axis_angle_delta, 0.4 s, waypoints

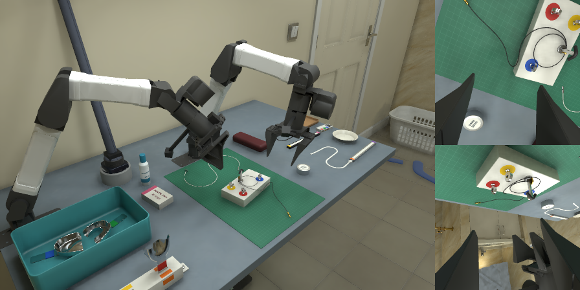R 313 180 137, 44 56 -70, -79 61 -1, 75. L 417 336 127, -6 -17 -98, -96 -28 11, 75. Camera 904 -356 617, -65 59 -48, 67 74 0

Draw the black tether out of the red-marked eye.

right position: -0.1 -0.3 0.3; rotation: -0.90 0.44 0.01 0.2; gripper: 7.5
